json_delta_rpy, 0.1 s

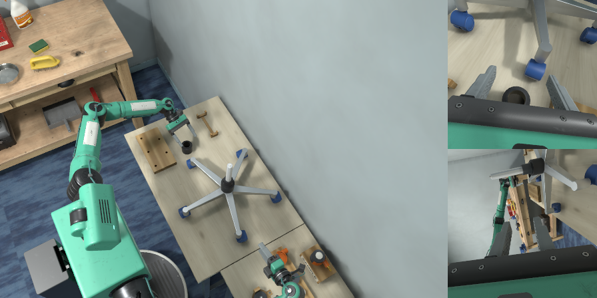R 568 -245 281, 1 97 -26, -1 -26 -97, 36. L 593 450 99, 17 -81 -56, -98 -20 0, 81. Base. Camera 182 -493 1781, 28 41 -87, 86 -51 4

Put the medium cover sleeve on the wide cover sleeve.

{"left": {"position": {"x": -3.4, "y": 14.9, "z": -9.0}, "rotation": {"roll": -0.1, "pitch": 0.0, "yaw": 0.8}}}
